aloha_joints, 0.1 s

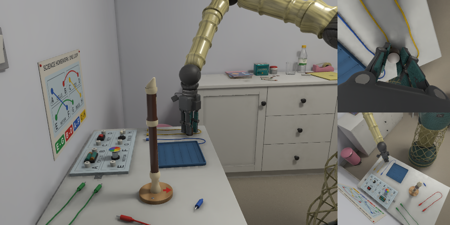R joints 132 57 14 114 96 46 108, 608 -461 28, 1 -1 -100, -92 -38 -1, 27. Torso joints 592. Camera 1090 574 465, -34 -89 -30, -93 36 -3
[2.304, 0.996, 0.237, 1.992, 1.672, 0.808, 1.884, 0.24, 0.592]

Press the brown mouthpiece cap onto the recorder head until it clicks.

[2.302, 0.994, 0.238, 1.992, 1.671, 0.807, 1.885, 0.19, 0.592]
